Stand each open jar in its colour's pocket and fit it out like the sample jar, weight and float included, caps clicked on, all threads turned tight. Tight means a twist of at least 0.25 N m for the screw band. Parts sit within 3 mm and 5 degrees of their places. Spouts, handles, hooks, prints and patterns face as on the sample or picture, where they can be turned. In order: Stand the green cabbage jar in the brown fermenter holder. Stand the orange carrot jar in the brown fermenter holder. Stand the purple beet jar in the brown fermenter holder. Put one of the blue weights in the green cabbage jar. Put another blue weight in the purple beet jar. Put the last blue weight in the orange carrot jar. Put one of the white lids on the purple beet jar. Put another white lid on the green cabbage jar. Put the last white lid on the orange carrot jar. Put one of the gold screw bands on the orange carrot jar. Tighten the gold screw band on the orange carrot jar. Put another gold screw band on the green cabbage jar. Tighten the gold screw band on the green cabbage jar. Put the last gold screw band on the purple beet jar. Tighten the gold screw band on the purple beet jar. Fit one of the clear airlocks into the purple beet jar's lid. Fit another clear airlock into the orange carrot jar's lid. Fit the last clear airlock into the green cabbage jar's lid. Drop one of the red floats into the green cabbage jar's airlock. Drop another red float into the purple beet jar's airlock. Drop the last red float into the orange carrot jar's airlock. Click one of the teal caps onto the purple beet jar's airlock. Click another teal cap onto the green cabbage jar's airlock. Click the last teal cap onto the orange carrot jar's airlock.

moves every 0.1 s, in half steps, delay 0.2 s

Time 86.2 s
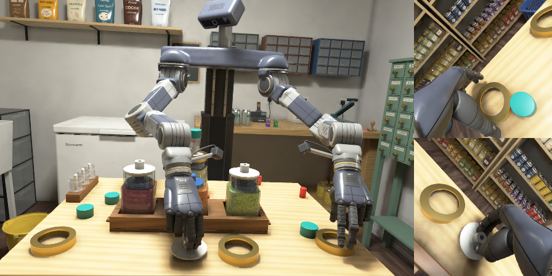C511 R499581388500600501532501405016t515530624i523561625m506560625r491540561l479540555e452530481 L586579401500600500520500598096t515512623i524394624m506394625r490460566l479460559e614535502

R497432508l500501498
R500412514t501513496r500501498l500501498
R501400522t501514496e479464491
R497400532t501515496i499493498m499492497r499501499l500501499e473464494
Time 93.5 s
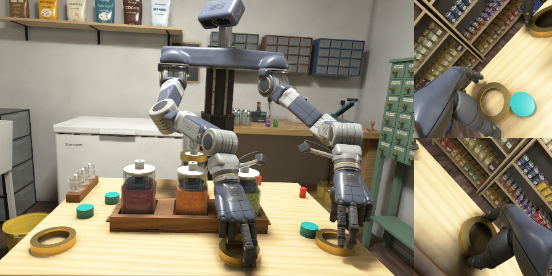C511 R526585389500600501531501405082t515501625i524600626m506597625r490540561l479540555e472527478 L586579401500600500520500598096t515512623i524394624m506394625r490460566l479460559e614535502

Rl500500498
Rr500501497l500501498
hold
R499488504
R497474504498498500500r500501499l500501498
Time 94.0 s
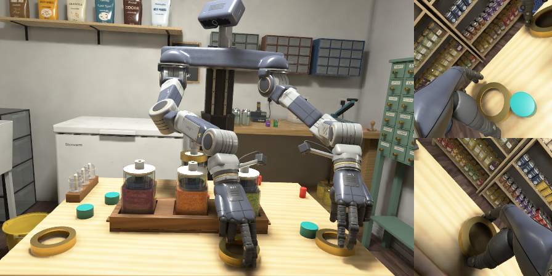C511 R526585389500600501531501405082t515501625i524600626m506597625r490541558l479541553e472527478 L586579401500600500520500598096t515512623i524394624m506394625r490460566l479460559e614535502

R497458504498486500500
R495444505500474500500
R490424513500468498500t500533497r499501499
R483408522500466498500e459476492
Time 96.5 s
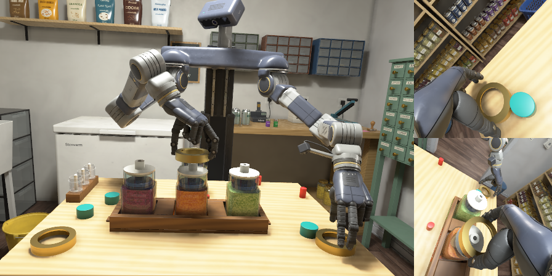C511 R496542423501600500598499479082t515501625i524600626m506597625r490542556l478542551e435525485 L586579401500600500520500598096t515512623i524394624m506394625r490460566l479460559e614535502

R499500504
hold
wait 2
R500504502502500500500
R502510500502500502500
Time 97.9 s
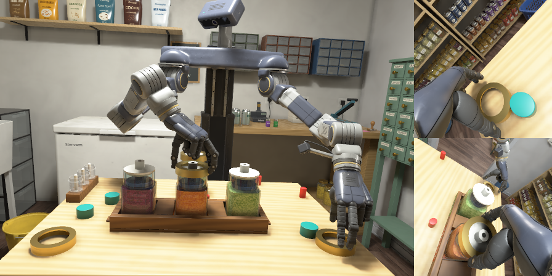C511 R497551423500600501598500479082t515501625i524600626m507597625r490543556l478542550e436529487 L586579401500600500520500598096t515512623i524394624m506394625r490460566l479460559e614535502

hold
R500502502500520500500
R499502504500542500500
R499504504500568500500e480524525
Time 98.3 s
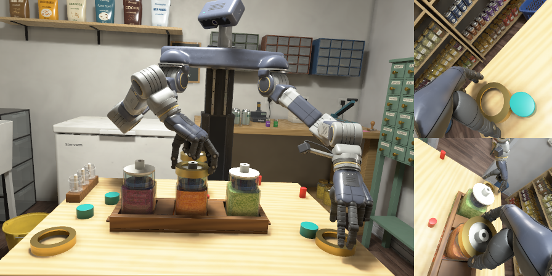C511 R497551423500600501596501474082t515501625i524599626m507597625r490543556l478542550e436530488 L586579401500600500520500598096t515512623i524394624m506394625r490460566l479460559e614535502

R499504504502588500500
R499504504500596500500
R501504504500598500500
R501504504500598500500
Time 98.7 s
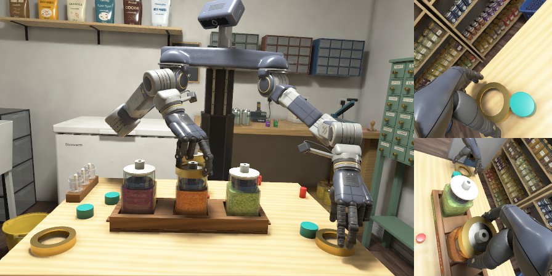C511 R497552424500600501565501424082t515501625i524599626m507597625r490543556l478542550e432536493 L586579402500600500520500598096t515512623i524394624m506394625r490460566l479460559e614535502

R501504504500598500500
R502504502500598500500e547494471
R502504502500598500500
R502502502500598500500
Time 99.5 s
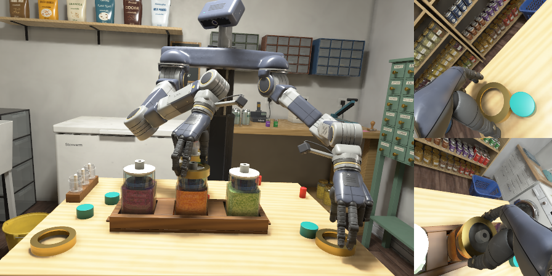C511 R498552424502600499435501424082t514501625i524599626m507597625r490543556l478542550e454533482 L586579401500600500520500598096t515512623i524394624m506394625r490460566l479460559e614535501

R502504502502564500500t505532498i498486503m500479499e509366453
R500504502502582500500e538364461
R500504500500586500500e556388476
R500504500500572500500e556424488
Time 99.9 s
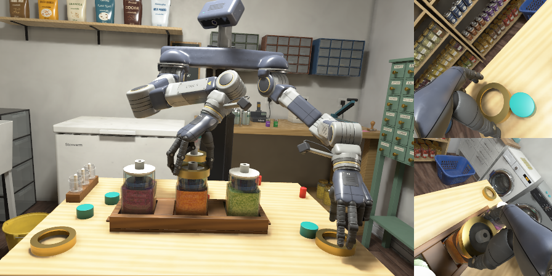C511 R498552424500600499406500466082t516501625i524600626m506597625r490543556l478542550e457508473 L585579402500600500520500598096t515512623i524394624m506394625r490460566l479460559e614535502

R500502500500548498500e543460494
R502502500500522498500
hold
hold
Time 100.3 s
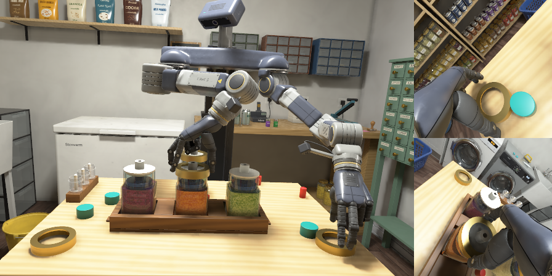C511 R498552423500600499400500503082t516500625i523599626m506597626r490543556l478542550e465497472 L586579401500600500520500598096t515512623i524394624m506394625r490460566l479460559e614535502

hold
R500500502500500500500t502534497i498487502
hold
R500500502
hold
R500498502500500500500
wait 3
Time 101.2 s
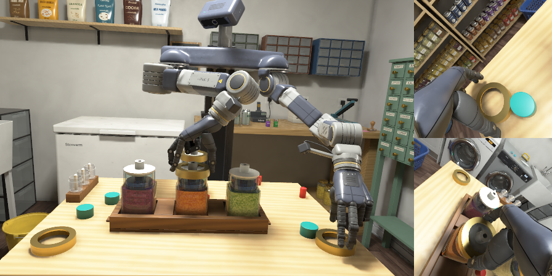C511 R498552423499600499400499503082t515500624i523599626m506596626r490543556l478542550e466497472 L586579401500600500520500598096t515512623i524394624m506394625r490460566l479460559e614535502

hold
R500500502500494498500t501518501i499494502m500491500
R500502502500490498500t500501500i500501500m500499500e494492501 Le496500497
Rt500499500i500502500m500501500
R502502502500494498500t500498500m500503500
R500500502500476498500t500497500m500503500e484482502
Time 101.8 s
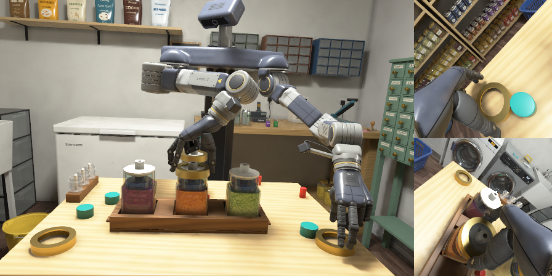C511 R498552423500600499400500499086t516498624i523600626m505597626r490543556l478542550e464496472 L586579401500600500520500598096t515512623i524394624m506394625r490460566l479460559e614535502

R498498502500452500500t500490499i500502500m501508500r500499502l500499501e467460505
R498498502500428500500i501503499r500497503l501498505e444458512
R495498503500410500500i501505499r500498506l500499504
R495496503500402500500r500499504l501498504
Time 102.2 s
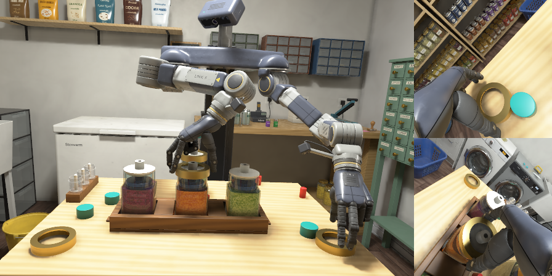C511 R498552423501600499406500465096t515489623i523602625m506605626r490541558l478540552e457489473 L586579401500600500520500598096t515512623i524394624m506394625r490460566l479460559e614535502

R496496501500400498500l500499504
R496498501500400498500r500500502l501499504
R498500502500400500500r500500502l500501503e415498540
R500500502500400500500r500500502l501500502
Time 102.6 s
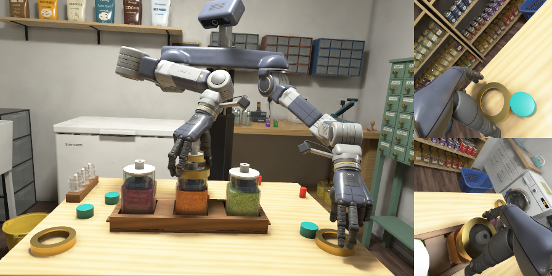C511 R497552423501600500448501415096t516487623i524605625m506606626r490540562l478539557e437487479 L586579401500600500520500598096t515512623i524394624m506394625r490460566l479460559e614535502

R500498502500404498500r500500502e429512544
R500498502500412498500r500500502
R498498500498422498500r500500502
R498498500498426498500
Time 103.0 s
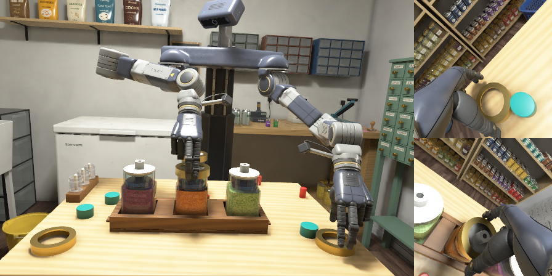C511 R497552424500600501520501402096t515487623i524605625m506606626r490540564l479539560e422489488 L586579401500600500520500598096t515512623i524394624m506394625r490460566l479460559e614535502

R500500500500426500500e487540508 Le497498495
R500500500500426500500
R500498502500424500500
R500500502500418500500e531572480
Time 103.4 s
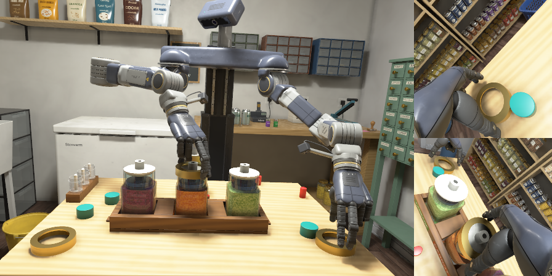C511 R497552423500600501569501428096t515487623i524605625m506606626r490540566l479539560e418497491 L585579401500600500520500598096t515512623i524394624m506394625r490460566l479460559e614535502

R500500502498418500500
R501500504498430500500
R501498504500448500500
R499498504500472500500
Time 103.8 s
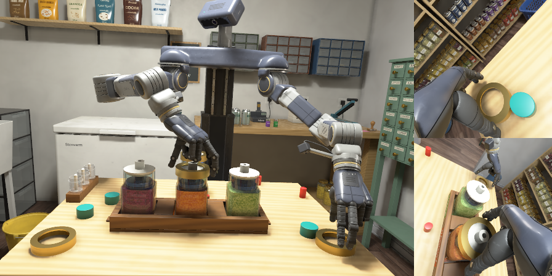C511 R497552423500600501598500479096t515487623i524605625m506606626r490540566l479539560e426508486 L585579401500600500520500598096t515512623i524394624m506394625r490460566l479460559e614535502

R500498502
hold
hold
hold
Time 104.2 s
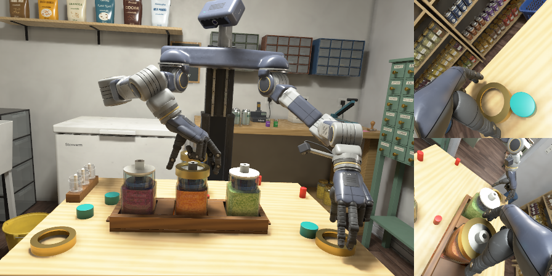C511 R497552423500600501600500497096t515487623i524605625m506606626r490540566l479539560e429509484 L586579401500600500520500598096t515512623i524394624m506394625r490460566l479460559e614535502

hold
R498500502500500502500
hold
R500498502
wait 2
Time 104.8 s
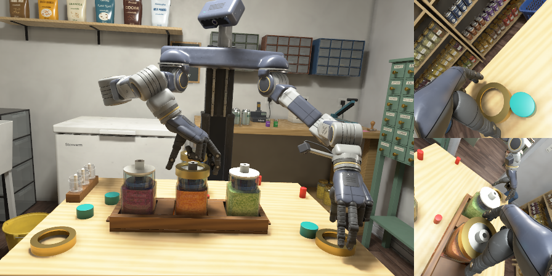C511 R497552423499600501600501497096t515487623i524605625m506606626r490540566l479539560e429508484 L586579401500600500520500598096t515512623i524394624m506394625r490460566l479460559e614535502

R502500502500506500500t500502501i500498501m500498500
R502500502500510500500t500505502i500495501m500495500e495498503
R499500504500508500500e496494501
Rt499504501i500496500m500496500
Rt499505500i500496499m500496499
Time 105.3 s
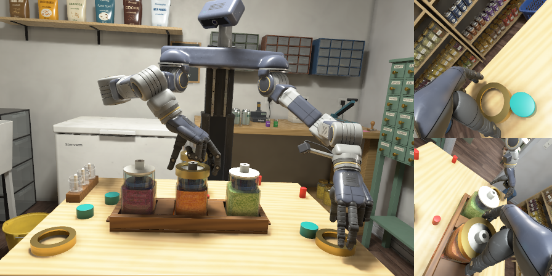C511 R497552423499600501600501491093t516492624i524599626m506602626r490540566l479539560e428508484 L586579401500600500520500598096t515512623i524394624m506394625r490460566l479460559e614535502

R502500502t500504500m500496500
Rt500504500i500501500m500495500
R500498502498502500500t500499500m500495500
R500498502498518500500m500495500
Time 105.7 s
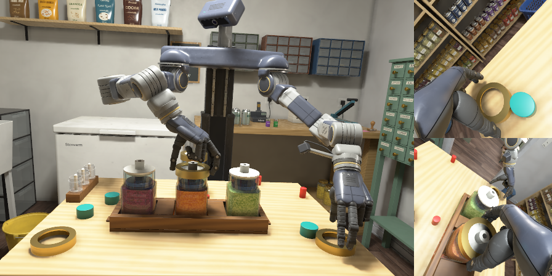C511 R497552423499600502600501491086t515495624i524597625m506597625r490540566l479539560e428507484 L586579401500600500520500598096t515512623i524394624m506394625r490460566l479460559e614535502

R500500502500540500500t500508501i500494501m500498500
R497500504500562500500t501522502i500488501m500492500r500500497l500500498e464490525
R497498504500576500500t501533500i499483501m500486499
R499498504500580500500t502534499i499483501m500483499r500500497l501500497e471458520
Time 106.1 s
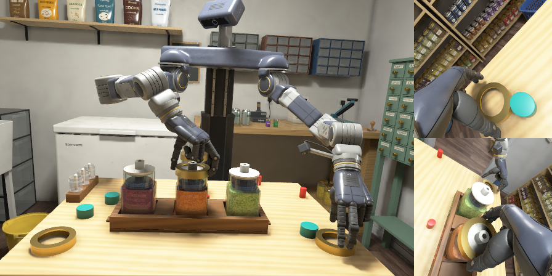C511 R497553423500600501590501457082t514498625i524596626m506596625r490540564l479539559e422507488 L586579401500600500520500598096t515512623i524394624m506394625r490460566l479460559e614535502

R502498502500578500500t503533499i499482501r500500497l501501497
R502498502500576500500m499482499e500464498 Le498498498
R502498502500578498500i498482501r500500497l500500498
R502498502500580498500r500500497l500500498
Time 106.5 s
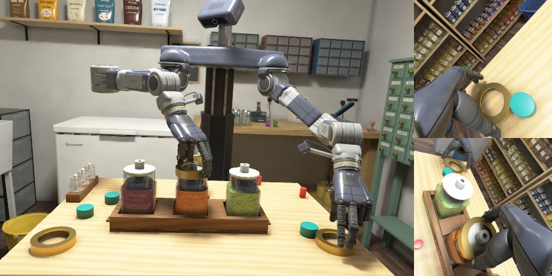C511 R497553423500600501557501418081t514499625i524596626m506595625r490540561l479540556e418498491 L585579402500600500520500598096t515512623i524394624m506394625r490460566l479460559e614535502

R502498502500582500500
R502498502500592502500r500501498l500501498e561482457
R502500502500600500500
R502498500500602500500e588496451
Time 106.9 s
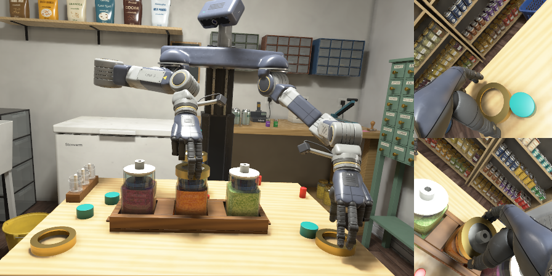C511 R497553423501600501498501400081t514499625i523596626m506595625r490540558l479540553e426493485 L585579401500600500520500598096t515512623i524394624m506394625r490460566l479460559e614535502

R502498500500604500500t503533499m500483499r500501498l500501498
R502498502500604502500e599510460
R502498502502604502500
R500500502502602500500t504533499r499502499l500501500e599504477
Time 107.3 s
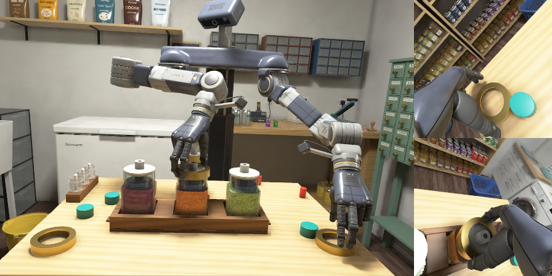C511 R497553423502600499429500430081t514498625i523595626m506595626r490542556l478541551e445494476 L586579401500600500520500598096t515512623i524394624m506394625r490460566l479460559e614535502

R499500504502596500500e587482487
R501500504502578500500e578476492
R501500504502554500500
R499498504500526500500
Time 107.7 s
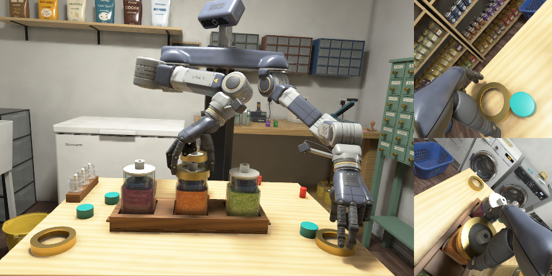C511 R497553423500600499400500491081t514498625i523595626m505595626r490543556l478542551e463492472 L586579401500600500520500598096t515512623i524394624m506394625r490460566l479460559e614535502

hold
R499498504502502498500
hold
R500498502
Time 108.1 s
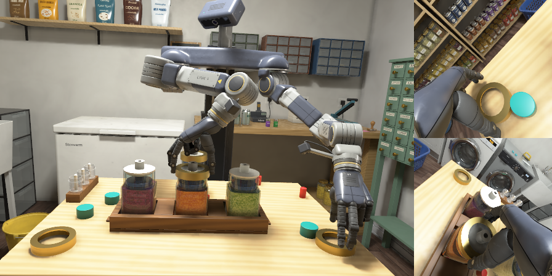C511 R497553423500600499400500503081t515498625i523595626m505595626r490543556l478542551e465492472 L586579401500600500520500598096t515512623i524394624m506394625r490460566l479460559e614535502

R500498502500498500500t502520501i499489501m500490500
R500498502500492500500t500503500i500498500m500498500
R500498502500490500500t500499500i500501500m500501500
Rt500498500i500502500m500502500
